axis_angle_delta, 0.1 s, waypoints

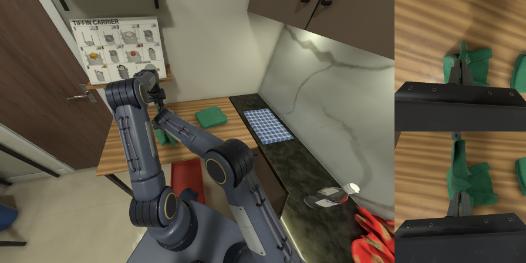R 404 449 194, 41 52 -75, 78 -63 -1, 4. L 512 583 192, 15 18 -97, 78 -63 0, 3. Base. Head 29 49. Camera 41 41 719, 58 31 -75, 48 -88 0

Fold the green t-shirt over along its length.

right position: 1.2 -1.6 0.0; rotation: 0.83 0.55 0.05 0.3; gripper: 0.6
left position: 1.5 -1.8 0.0; rotation: 0.90 0.44 -0.01 0.6; gripper: 0.6
base: -0.1 0.5 1.2
head: 0.1 0.0
